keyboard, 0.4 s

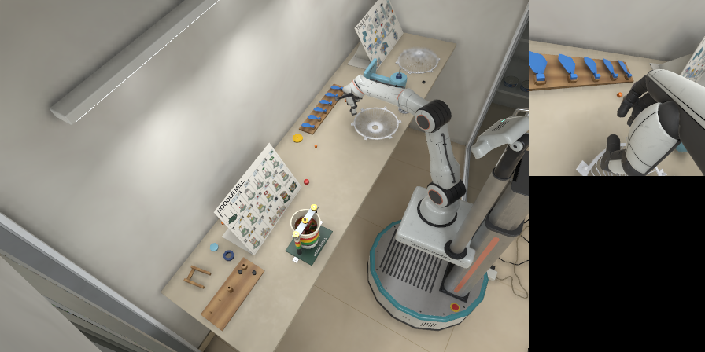R 244 1442 1467, 7 100 -1, -14 2 99, 22, tips 24 36 154, 24 97 157, 9 62 106, -14 57 94, -30 55 84. Base. Camera 1527, -13 80 59, 99 16 0

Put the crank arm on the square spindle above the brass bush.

> d27 f25 w85 e10 l3
